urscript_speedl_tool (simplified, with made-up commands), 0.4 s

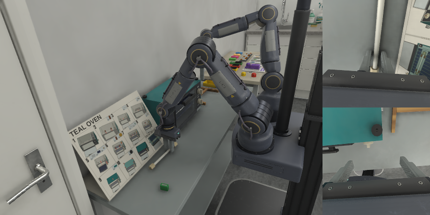R 228 449 1278, 0 100 0, 52 0 85, 110. L -19 681 899, 0 100 0, -81 0 59, 22. Base. Camera 667, -4 45 89, 100 9 0

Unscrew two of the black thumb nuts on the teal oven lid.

right: speedl(in_tool([0.001, 0.000, 0.000, 0.00, 0.00, 0.00]), a=5)
right: rq_move(93)
left: speedl(in_tool([-0.002, 0.000, -0.026, 0.00, 0.00, 0.00]), a=5)
left: rq_move(205)
set_base([0.000, 0.000, 0.000])
